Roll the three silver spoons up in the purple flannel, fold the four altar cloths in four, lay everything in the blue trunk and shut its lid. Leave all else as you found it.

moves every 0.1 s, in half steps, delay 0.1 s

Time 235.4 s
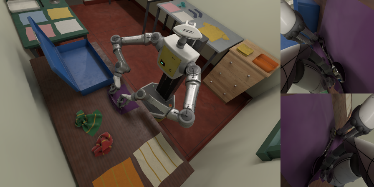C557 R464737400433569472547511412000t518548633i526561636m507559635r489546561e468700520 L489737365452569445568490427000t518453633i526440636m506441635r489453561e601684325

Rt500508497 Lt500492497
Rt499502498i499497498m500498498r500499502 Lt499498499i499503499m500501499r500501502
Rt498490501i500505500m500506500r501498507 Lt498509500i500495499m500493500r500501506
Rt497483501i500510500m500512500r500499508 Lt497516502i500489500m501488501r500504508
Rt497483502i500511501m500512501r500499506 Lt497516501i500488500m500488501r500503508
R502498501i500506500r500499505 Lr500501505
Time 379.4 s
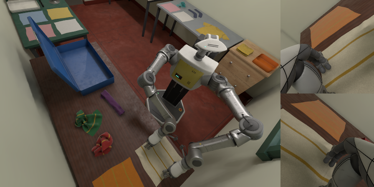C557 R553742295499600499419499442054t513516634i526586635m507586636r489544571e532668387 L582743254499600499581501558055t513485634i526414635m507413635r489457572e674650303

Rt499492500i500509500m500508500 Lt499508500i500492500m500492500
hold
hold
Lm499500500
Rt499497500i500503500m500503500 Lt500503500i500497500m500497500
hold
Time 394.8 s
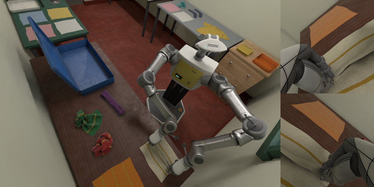C557 R554740295499600499419499442000t517544635i526554636m507554635r489544565e532668387 L586742258500600499581501558000t518453632i525440634m506441633r489453560e680650303

R502492504t500499499i500505500r500499506 L498490503t500493497
R500490503i500505500 L498488503t500493497
R500490503t500499500i501506501m500502500r500500501 L498488503t500493497
R502492504t500499500i501507500m500503500 L499490504t500493497
R505492504t500498500i501505500 L499490504t500493498
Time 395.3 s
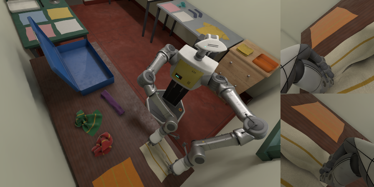C557 R555738295499600499419499442000t517541634i525554636m507558635r489543571e532667387 L585740258500600499581501558000t518453632i525440634m506441633r489453560e680648303

Rt500499500i500505499m500502500 L499490504t500493498
R505494504t500498500i500504500m500502500 L499488504t500493498
R503494505t500498500i500504500m500503500 L499488504t500493497e489492501
R503492505t500497500i500503500 L498488503t500493497m500503499e486490502
R502494504i500503500m500503500 L498488503t500493497
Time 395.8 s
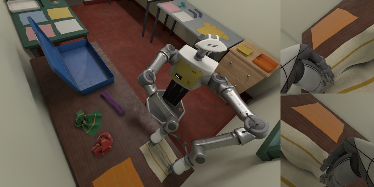C557 R556737296499600499419499442007t517539634i525562635m507562635r489543571e532666387 L585737258500600499581501558000t518453632i525440634m506441633r489453560e679646304

R503494502t499495500i500505500m500505500 L498488503t500493497
R503496502t499492500i500508500m500508500 L499492504t500493497
Rt498490500i500510500m500510500 Lt500493497
Rt498489500i500511500m500511500 Lt500493497
Rt498489500i500511500m500511500 Lt500493497
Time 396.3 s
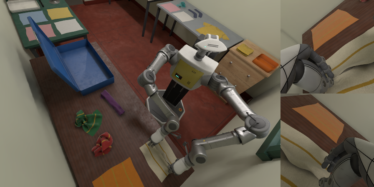C557 R557736296499600499419499442028t515529634i525573635m507573635r489543571e532666387 L584736258500600499581501558000t518454632i525440634m506442633r489453560e679645304

Ri500507500 Lt500493497
Lt500493497
Lt500493498
Rt500502500i500499500m500498500 Lt500492498
R503498505500498500500 L500500503t500492498
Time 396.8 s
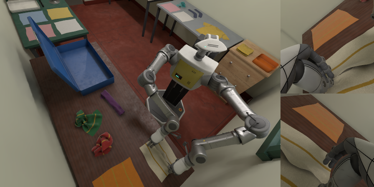C557 R556736296499600499419499442045t514520634i525581635m507582635r489543571e532666387 L584736258500600499581501558000t518454632i525441634m506442633r489453560e679645304

R507496508501496498500m499500500 L500506503t500492497i500506499
R510494510501496498500t500502500i500497500m500498500 L500512503t500492497m500503499
R513494510500496497500t500505499i500498500 L503514502t500492497
R513494510500496497500t500502500e500496500 L503514502t500493497m500504499
R511494509501494498500t500501500e504490498 L503514502t500492497i499505498
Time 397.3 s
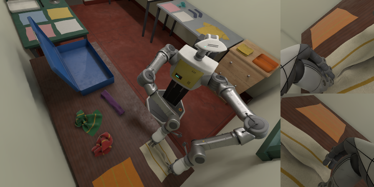C557 R559736297501600500421501439037t514525634i525578635m507579635r489543571e531665388 L585739258500600499581501558000t518453632i526443635m507442633r489453560e679647303

R511492509t500504499i500497499m500498499r500500499e503492500 L500514503t500492497
R510494510501496498500t500501500i500498500m500498500r500500501 L502514504t500492497
R508494509501496498500t500501500i501500500m499500500r500500501 L500508503t500492497
Rt500505499i500498500m500498500r500500499 Lt500492497
Rt500501500i500499500m500499500r500500499 Lt500492497
